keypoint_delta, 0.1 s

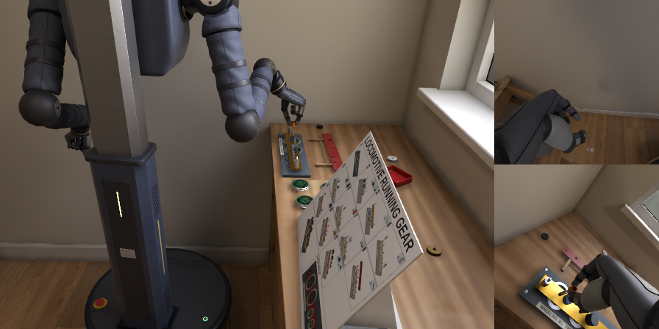R 165 568 1333, 2 100 -1, 99 -2 12, 1, tips 16 36 124, 16 59 125, 6 45 63, -10 43 56, -22 42 50. L -590 712 1340, 0 100 0, 59 0 -81, 10, tips 15 -29 124, 15 -64 126, 6 -44 74, -10 -40 66, -22 -39 59. Base. Camera 1418, 0 49 87, 100 -1 0

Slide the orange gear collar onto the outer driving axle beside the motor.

R501502499505500501496500500t502512496i501489496m500500500r500500500l501500500 L500500500t500500500i500500499m500500499r500500500l500500500 B500500500
